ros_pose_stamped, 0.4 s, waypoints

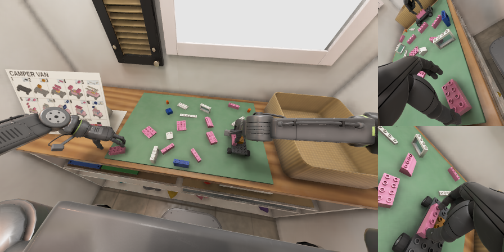R 464 -144 83, 0 -4 -100, 100 -1 0, 26, tips 13 12 105, 13 64 106, 5 37 62, -8 34 55, -18 33 50. L 345 375 64, 0 0 -100, -33 95 0, 74, tips 13 4 104, 20 -83 105, 5 -83 105, -8 -34 56, -18 -33 50. Base. Head 8 51. Camera 128 12 537, 62 9 -78, 15 -99 0
right_pose: {position: {x: 0.4640, y: -0.1438, z: 0.0834}, orientation: {x: 0.712, y: 0.702, z: -0.013, w: 0.013}}
right_gripper: {position: 0.0257}
right_thumb: {thumb_x: 0.0129, thumb_y: 0.0122, thumb_z: 0.1049}
right_index: {index_x: 0.0129, index_y: 0.0642, index_z: 0.1056}
right_middle: {middle_x: 0.0051, middle_y: 0.0369, middle_z: 0.0622}
right_ring: {ring_x: -0.0085, ring_y: 0.0339, ring_z: 0.0555}
right_little: {little_x: -0.0176, little_y: 0.0329, little_z: 0.0495}
left_pose: {position: {x: 0.3452, y: 0.3753, z: 0.0640}, orientation: {x: -0.166, y: 0.986, z: 0.000, w: 0.002}}
left_gripper: {position: 0.0743}
left_thumb: {thumb_x: 0.0127, thumb_y: 0.0041, thumb_z: 0.1042}
left_index: {index_x: 0.0198, index_y: -0.0829, index_z: 0.1053}
left_middle: {middle_x: 0.0052, middle_y: -0.0827, middle_z: 0.1053}
left_ring: {ring_x: -0.0084, ring_y: -0.0335, ring_z: 0.0557}
left_little: {little_x: -0.0177, little_y: -0.0330, little_z: 0.0504}
base: {forward: 0.0000, left: 0.0000, turn_left: 0.000}
head: {pan: 0.148, tilt: 0.895}

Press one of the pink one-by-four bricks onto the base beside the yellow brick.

right_pose: {position: {x: 0.4666, y: -0.1431, z: 0.0833}, orientation: {x: 0.712, y: 0.702, z: -0.013, w: 0.013}}
right_gripper: {position: 0.0173}
right_thumb: {thumb_x: 0.0129, thumb_y: 0.0146, thumb_z: 0.1041}
right_index: {index_x: 0.0128, index_y: 0.0640, index_z: 0.1057}
right_middle: {middle_x: 0.0051, middle_y: 0.0367, middle_z: 0.0617}
right_ring: {ring_x: -0.0085, ring_y: 0.0337, ring_z: 0.0561}
right_little: {little_x: -0.0179, little_y: 0.0330, little_z: 0.0493}
left_pose: {position: {x: 0.3449, y: 0.3754, z: 0.0636}, orientation: {x: -0.165, y: 0.986, z: 0.000, w: 0.002}}
left_gripper: {position: 0.0739}
left_thumb: {thumb_x: 0.0127, thumb_y: 0.0044, thumb_z: 0.1047}
left_index: {index_x: 0.0198, index_y: -0.0832, index_z: 0.1057}
left_middle: {middle_x: 0.0052, middle_y: -0.0829, middle_z: 0.1052}
left_ring: {ring_x: -0.0087, ring_y: -0.0339, ring_z: 0.0552}
left_little: {little_x: -0.0179, little_y: -0.0325, little_z: 0.0503}
base: {forward: 0.0003, left: -0.0005, turn_left: 0.000}
head: {pan: 0.146, tilt: 0.895}
